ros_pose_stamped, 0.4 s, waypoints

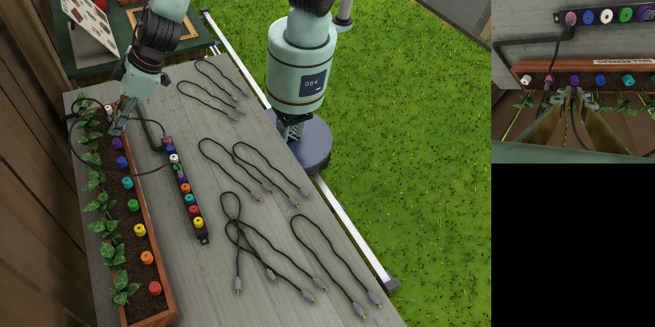R 321 -822 174, -10 -53 -84, 98 -18 0, 13. Camera 1154 -759 930, -57 24 -79, 40 92 0
pose: {position: {x: 0.3209, y: -0.8221, z: 0.1735}, orientation: {x: 0.738, y: 0.612, z: -0.217, w: 0.182}}
gripper: {position: 0.0133}

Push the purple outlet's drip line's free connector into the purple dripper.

pose: {position: {x: 0.3200, y: -0.8224, z: 0.1550}, orientation: {x: 0.739, y: 0.611, z: -0.216, w: 0.183}}
gripper: {position: 0.0010}
